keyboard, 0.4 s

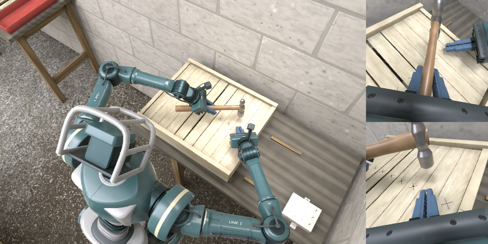R 201 1140 630, -5 54 84, 100 1 6, 3. L 86 1078 701, 67 74 -1, -3 1 -100, 21. Base. Camera 1287, -4 86 51, 100 5 0

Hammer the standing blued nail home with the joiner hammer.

R> f9 z2 L> x20
